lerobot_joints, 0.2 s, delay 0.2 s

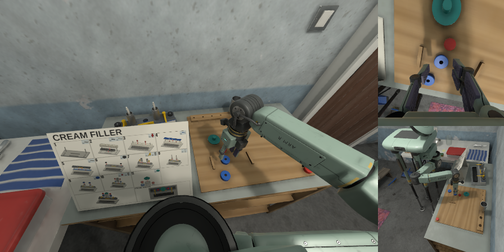R joints 104 100 -82 132 -77 89 13, 507 -212 853, 0 0 -100, 27 -96 0, 52. Torso joints 612. Base. Head -7 47. Camera 235 -10 1341, 68 -9 -73, -13 -99 0
{"j1.pos": 104.1, "j2.pos": 99.9, "j3.pos": -82.3, "j4.pos": 131.7, "j5.pos": -77.4, "j6.pos": 89.1, "j7.pos": 12.6, "grip.pos": 43, "t1.pos": 612.1, "forward.pos": 0.0, "left.pos": 0.0, "turn_left.pos": 0.0, "pan.pos": -7.2, "tilt.pos": 47.0}

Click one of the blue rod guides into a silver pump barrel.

{"j1.pos": 104.0, "j2.pos": 99.9, "j3.pos": -82.6, "j4.pos": 131.8, "j5.pos": -77.8, "j6.pos": 89.0, "j7.pos": 12.6, "grip.pos": 43, "t1.pos": 612.1, "forward.pos": 0.0, "left.pos": 0.0, "turn_left.pos": 0.0, "pan.pos": -7.1, "tilt.pos": 47.0}
